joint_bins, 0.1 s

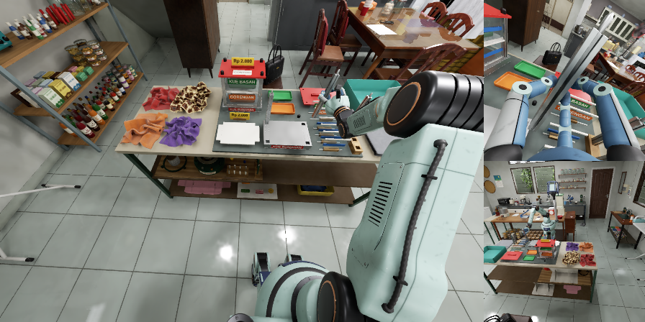R joints 18 40 96 -28 -50 115, 734 -153 1053, 99 6 -12, 4 -99 -11, 20, tips 0 -21 148, 12 10 146, -13 10 146. Torso joints 270. Base. Camera 43 214 1507, 55 3 -84, 5 -100 0

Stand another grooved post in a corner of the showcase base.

125 132 127 131 128 127 9 128 128 128 128 128 128 128 128 128 128 128 128 128
